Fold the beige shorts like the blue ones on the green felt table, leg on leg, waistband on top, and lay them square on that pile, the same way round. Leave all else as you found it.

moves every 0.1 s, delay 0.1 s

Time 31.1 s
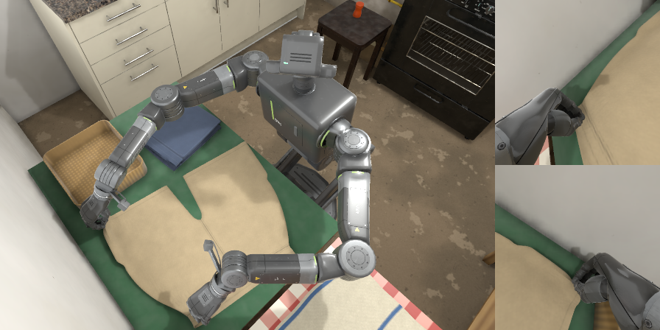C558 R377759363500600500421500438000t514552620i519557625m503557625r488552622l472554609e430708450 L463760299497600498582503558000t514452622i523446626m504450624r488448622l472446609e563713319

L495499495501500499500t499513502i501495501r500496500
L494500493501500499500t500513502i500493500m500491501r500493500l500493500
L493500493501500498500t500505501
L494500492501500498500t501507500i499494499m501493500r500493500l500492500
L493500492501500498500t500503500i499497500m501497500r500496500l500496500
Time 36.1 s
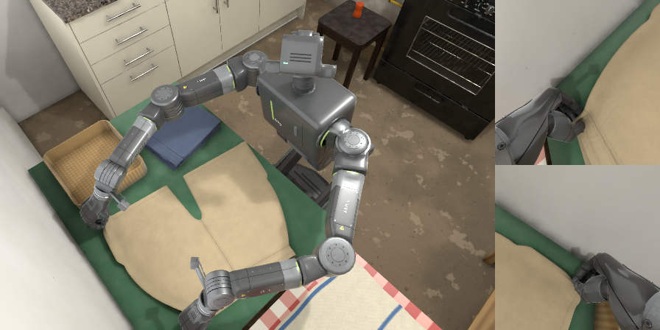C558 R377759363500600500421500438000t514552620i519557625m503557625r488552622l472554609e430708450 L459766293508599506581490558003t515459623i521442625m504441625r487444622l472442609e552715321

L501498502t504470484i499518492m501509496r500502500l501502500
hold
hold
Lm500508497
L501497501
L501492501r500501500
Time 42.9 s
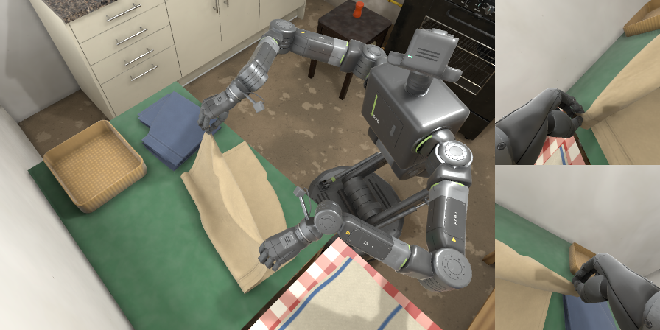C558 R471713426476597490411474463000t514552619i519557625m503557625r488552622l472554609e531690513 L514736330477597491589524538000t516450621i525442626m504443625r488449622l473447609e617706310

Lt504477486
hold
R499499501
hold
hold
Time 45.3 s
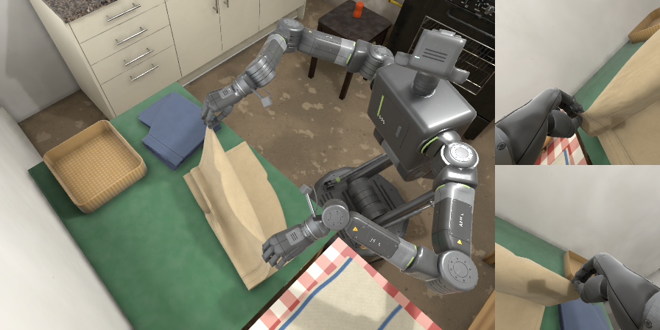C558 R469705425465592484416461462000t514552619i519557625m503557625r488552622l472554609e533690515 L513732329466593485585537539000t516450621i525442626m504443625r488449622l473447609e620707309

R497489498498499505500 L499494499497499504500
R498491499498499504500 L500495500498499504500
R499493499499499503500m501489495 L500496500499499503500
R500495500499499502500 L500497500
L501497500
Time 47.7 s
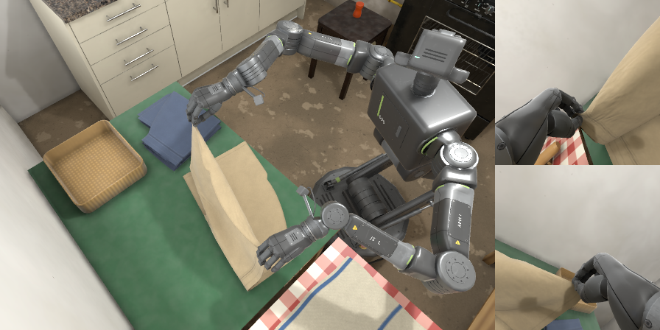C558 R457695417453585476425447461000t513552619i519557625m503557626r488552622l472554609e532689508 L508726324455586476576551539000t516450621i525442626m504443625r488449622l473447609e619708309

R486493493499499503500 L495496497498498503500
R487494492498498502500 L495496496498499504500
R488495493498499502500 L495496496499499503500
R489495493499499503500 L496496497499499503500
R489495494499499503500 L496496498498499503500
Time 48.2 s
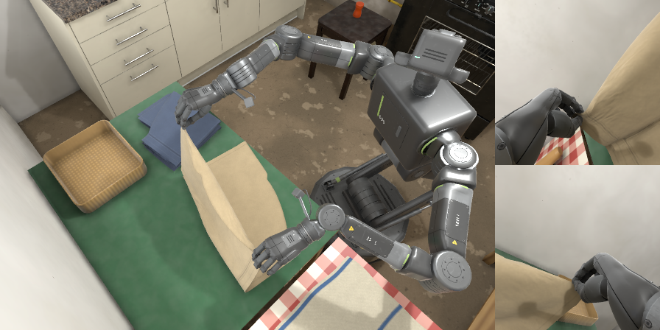C558 R450693413450582473428443460000t513552619i519557625m503557626r488552622l472554609e531689501 L504725322451583473573556540000t516450621i525442626m504443625r488449622l473447609e617709310

R490496495499499502500 L497497498498499502500
R492497496 L498498498499499502500
R495497497499500501500 L498498498
R498497499499500501500
hold
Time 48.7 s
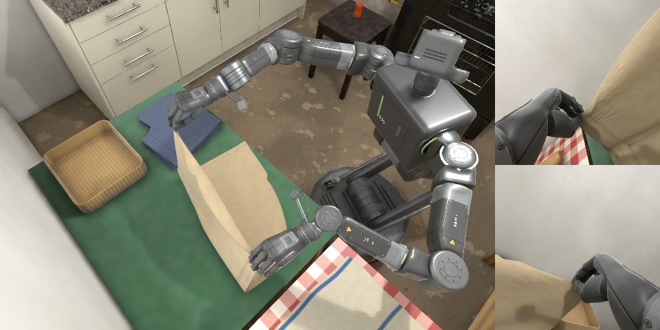C558 R446692410449581471429441460000t513552619i519557625m503557626r488552622l472554609e530689497 L502724321449581471570559540000t516450621i525442626m504443625r488449622l473447609e616710310

hold
R501499502
hold
hold
hold
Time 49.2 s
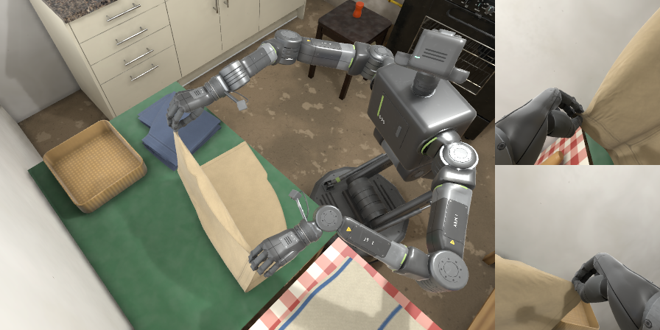C558 R446692410449581471429441460000t513552619i519557625m503557626r488552622l472554609e530689497 L502724321449581471570559540000t516450621i525442626m504443625r488449622l473447609e616710310

hold
hold
hold
hold
hold
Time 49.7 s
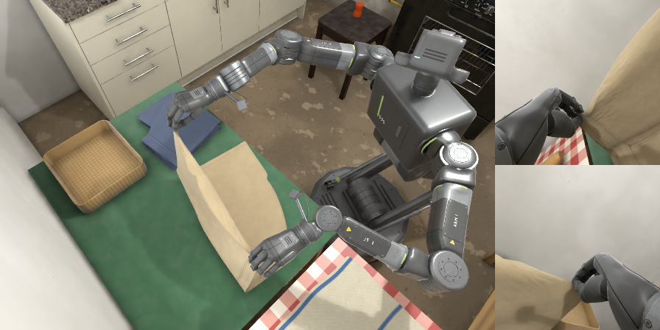C558 R446692410449581471429441460000t513552619i519557625m503557626r488552622l472554609e530689497 L502724321449581471570559540000t516450621i525442626m504443625r488449622l473447609e616710310

hold
hold
hold
hold
hold
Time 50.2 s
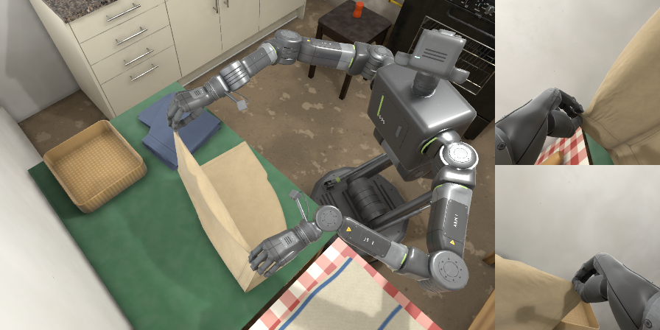C558 R446692410449581471429441460000t513552619i519557625m503557626r488552622l472554609e530689497 L502724321449581471570559540000t516450621i525442626m504443625r488449622l473447609e616710310

R502499502500500501500 L502499502499500501500
R503500503
R503501503499500501500 L502499501
R503502504 L502499501
R503502504499500501500 L503500502499500501500
R504502505 L503500503
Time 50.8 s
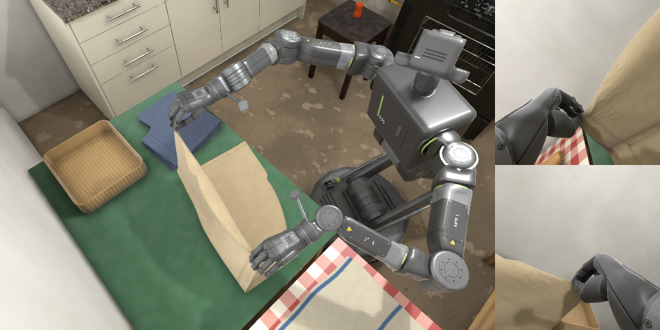C558 R446693411448580471430440461000t513552619i519557625m503557626r488552622l472554609e530691500 L503725321448580471570560539000t516450621i525442626m504443625r488449622l473447609e617711310

R507503505499500501500 L504500503499500502500
R508505507 L505500503
R510506509499500501500 L506502504
R513508511 L508502506499500501500e503499499
R516510512500500501500 L510503507
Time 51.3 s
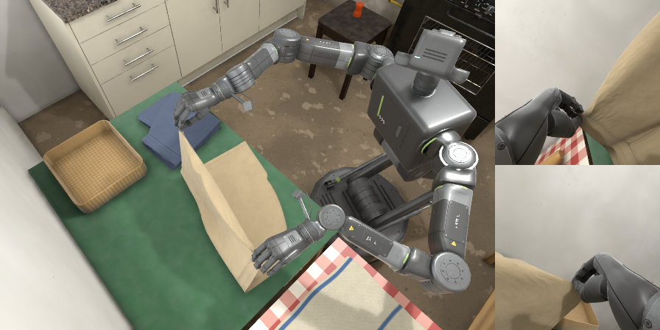C558 R450696414446578469432438462000t513552619i519557625m503557626r488552622l472554609e531694507 L505726322446579470569562539000t516450621i525442626m504443625r488449622l473447609e619711310

R519512514500500501500e504507522 L512504507
R521513515499500501500e505508524 L512506508500500501500
R522515516499500501500 L513507509499500502500
R524517517 L514507509
R524518517500500501500 L514509509
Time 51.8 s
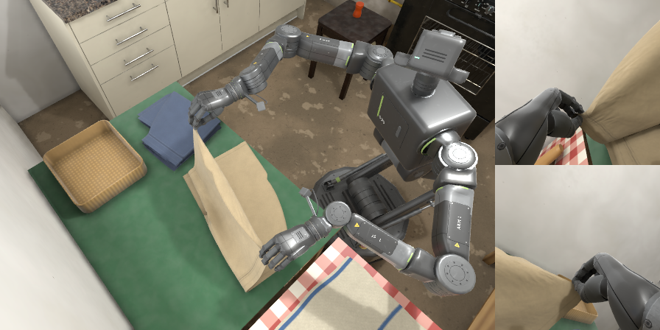C558 R461704421444577469433436462000t513552619i519557625m503557626r488552622l472554609e534700520 L511730326444577469567564538000t516450621i525442626m504443625r488449622l473447609e623713308

R524520517499500501500 L514509509500500501500
R524521517 L514511510499500501500
R524522517500500501500 L514512509499500501500
R523523516500499501500e512511521 L514513509
R522524515499499501500e512511520 L513513509499500501500
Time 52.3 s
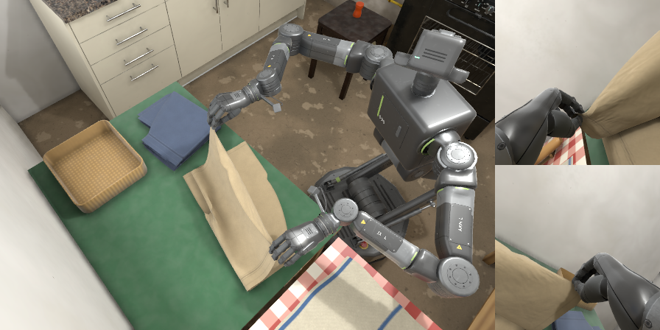C558 R473715430443575468434434463000t513552619i519557625m503557626r488552622l472554609e540707532 L518736331443576468566565537000t516450621i525442626m504443625r488449622l473447609e627717308

R522525515 L512513509499500502500
R521526514500500501500 L511515508e503505500
R518524512 L509512506
R517524511 L509512506499500501500
R516523510499500501500 L509512506
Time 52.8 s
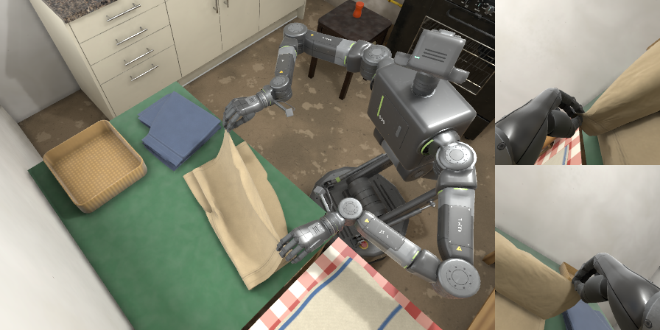C558 R485731438441574467436433463000t513552619i519557625m503557626r488552622l472554609e546715541 L524744335441574467565567536000t516450621i525442626m504443625r488449622l473447609e629720308

R514522509 L508511505500500501500
R512521508 L507511505500500501500
R511518506 L505509504
R509517506500500501500e506505505 L504508504499500501500
R508515506 L504507503
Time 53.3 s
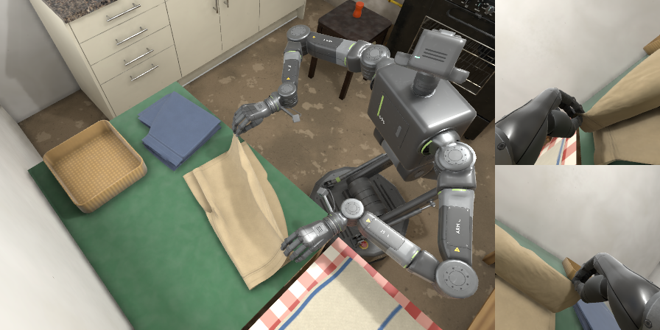C558 R490741441441573466436432464000t513552619i519557625m503557626r488552622l472554609e551720545 L527749337440573467564568536000t516450621i525442626m504443625r488449622l473447609e630723308

R508514505 L504507503
R507512504499500500500 L504506502
R506510503 L503504502500500501500
R505508503 L503504502
hold
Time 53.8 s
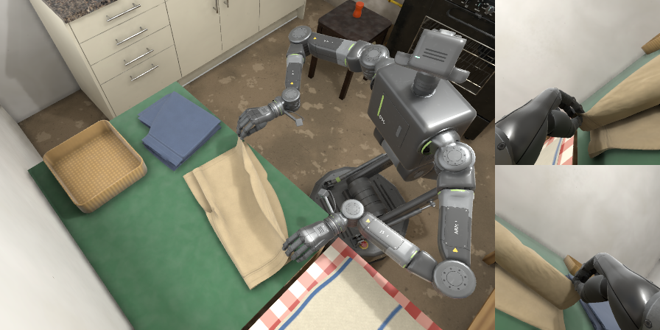C558 R494748444440572466437431465000t513552619i519557625m503557626r488552622l472554609e553723547 L529753339440572466563569536000t516450621i525442626m504443625r488449622l473447609e630725309

R501501501
hold
hold
hold
R501498501500500501500
hold
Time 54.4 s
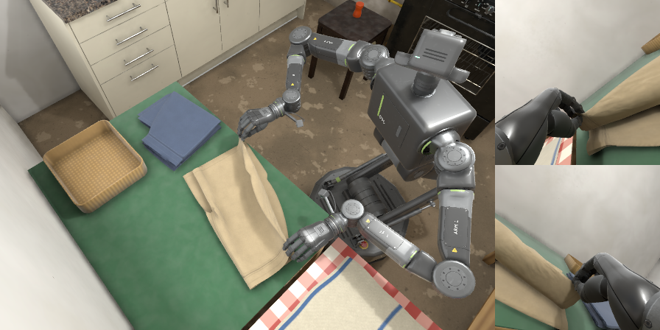C558 R494749444440572466437431464000t513552619i519557625m503557626r488552622l472554609e553723547 L529754339440572466563569536000t516450621i525442626m504443625r488449622l473447609e630725309

L501499499
hold
R501499500
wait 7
R498494499 L499496499
R496488498500500499500 L498493498
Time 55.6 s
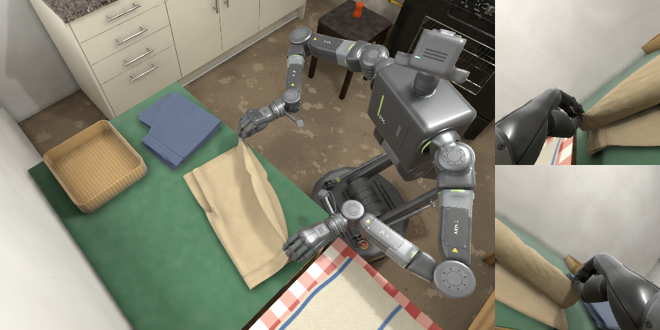C558 R494748444439572466438430464000t513552619i519557625m503557626r488552622l472554609e553723547 L529753338440572466563569536000t516450621i525442626m504443625r488449622l473447609e630725309

R494484496 L498491498500500499500
R493482495501500499500 L498491498
R492480495 L496490497501500499500
R491477494501500499500 L495488496
R489474492e489486491 L495486495501500499500e496491499
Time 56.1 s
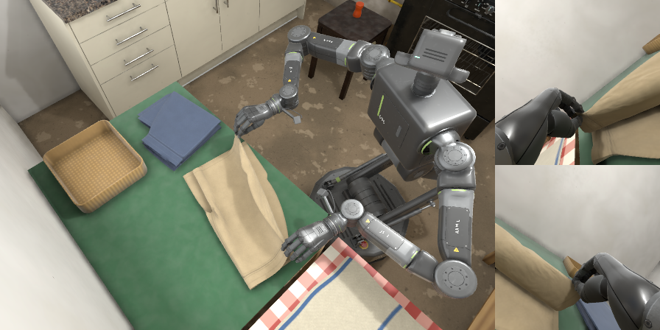C558 R490740441441573466436432464000t513552619i519557625m503557626r488552622l472554609e550719544 L527749337441573467564568536000t516450621i525442626m504443625r488449622l473447609e630723308

R487472491501500499500e488484489 L494486495501500498500e496490499
R485470490501500498500e487484487 L493484494e496491499
R483469489e487484485 L492483494501500499500
R480466487501500498500 L490482492501500498500
R478464485 L488480492501500498500
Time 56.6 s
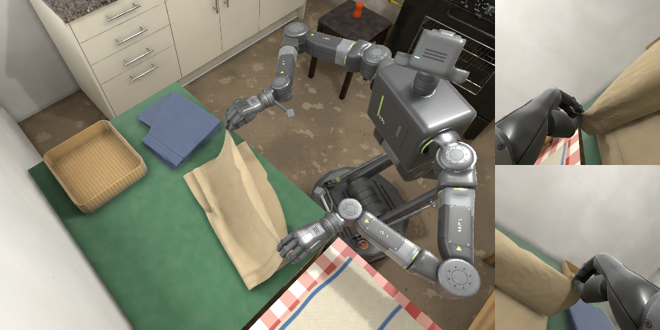C558 R481725436443576468434435462000t513552619i519557625m503557626r488552622l472554609e543710537 L522742334443576468566565537000t516450621i525442626m504443625r488449622l473447609e628718308

R476464483501501499500 L487480491501500498500
R475465483501501498500 L486481491
R474466482 L486482490501500499500
R473468481501500499500e488480472 L485482490501500498500
R473472481501500499500e489480470 L485484490
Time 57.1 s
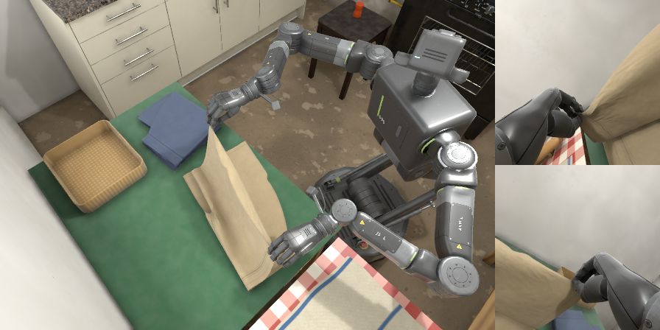C558 R467707426446578469432438462000t513552619i519557625m503557626r488552622l472554609e535700522 L515733328446578470568562539000t516450621i525442626m504443625r488449622l473447609e623714308

R473475482e491483470 L485486490501500499500
R474480483500500499500 L485488490
R476482483 L486489491500500499500
R477485484 L487492492
R479487486501500500500 L488492492
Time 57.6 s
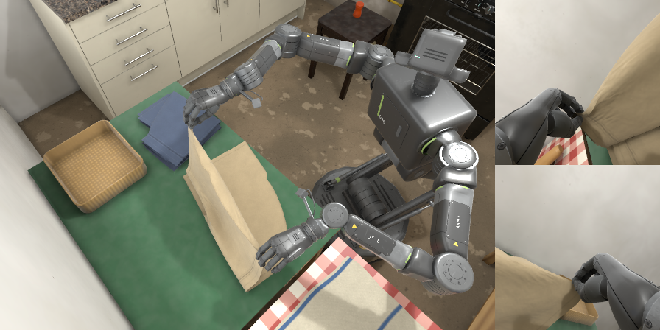C558 R453696416448580470430440461000t513552619i519557625m503557626r488552622l472554609e531692506 L506727323448580470570560539000t516450621i525442626m504443625r488449622l473447609e618711310

R481489488 L490493493501500500500
R484489489500500500500 L491493494
R486492491 L493494495500500499500
R489493493500501500500 L494496497
R495497498
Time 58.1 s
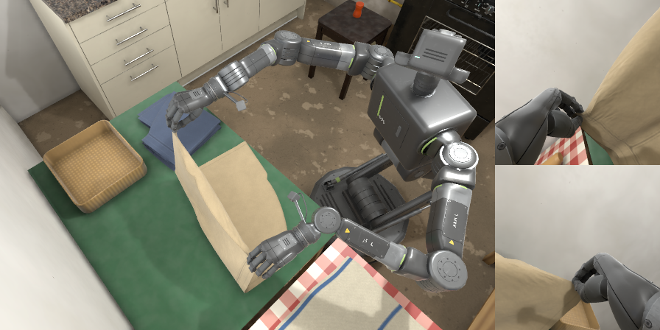C558 R443692409449581471430441460000t513552619i519557625m503557626r488552622l472554609e530689494 L501724319449581471570559540000t516450621i525442626m504443625r488449622l473447609e615710311

R502500502 L502500502
R505504506499500501500 L505501503
R506505506 L505502503499500501500
R507507506 L505503503
R507508506500500501500e501503512 L505504503500500501500
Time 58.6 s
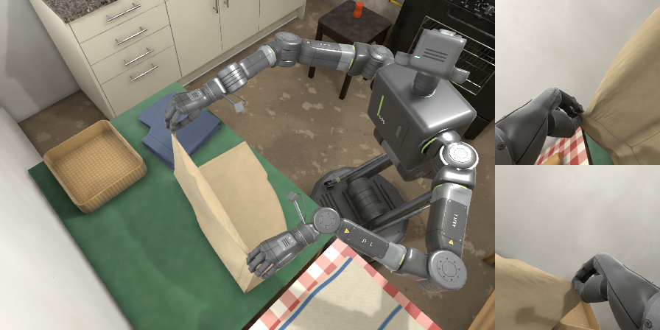C558 R444694410448580471430440461000t513552619i519557625m503557626r488552622l472554609e530691497 L501725320448580471570560539000t516450621i525442626m504443625r488449622l473447609e616711311

R508509507 L506505504500499501500e502501499
R509509507 L507505504e503500499
R509511507499500500500 L507505504499500501500
R509512508499500501500 L507506504
R510514509 L508508505
